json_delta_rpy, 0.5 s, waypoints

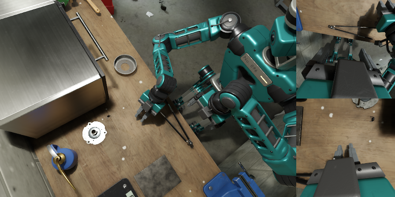R 564 -108 40, 52 14 -84, 26 -97 0, 22. L 409 25 198, 0 0 -100, 0 -100 0, 94. Camera 732 3 776, -31 -21 -93, -83 54 15

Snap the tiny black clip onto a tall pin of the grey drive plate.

{"right": {"position": {"x": 1.0, "y": -0.6, "z": -24.0}, "rotation": {"roll": 0.0, "pitch": 0.0, "yaw": 0.5}}, "left": {"position": {"x": -0.1, "y": -0.1, "z": -0.1}}}
